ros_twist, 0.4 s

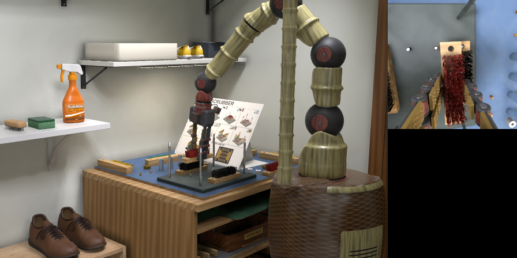R 419 300 112, 12 5 -99, 91 38 13, 34. Base. Camera -1406 1107 541, 91 -39 -17, -40 -92 1

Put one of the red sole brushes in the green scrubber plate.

twist: {linear: {x: -0.049, y: -0.018, z: -0.070}, angular: {x: -0.02, y: 0.01, z: 0.00}}
gripper: {position: 0.023}
cmd_vel: {linear: {x: 0.000, y: 0.000}, angular: {z: 0.000}}
